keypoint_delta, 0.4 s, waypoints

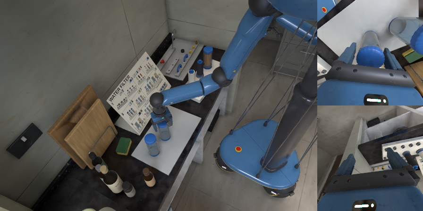R 460 995 1193, -23 95 18, -62 0 -79, 94. L -125 1098 710, 0 100 0, -93 0 -36, 78. Base. Camera 1988, -11 79 61, 99 13 0

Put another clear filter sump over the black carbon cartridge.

R499500500503500499501499501 L500500500538500515463500486 B500500500
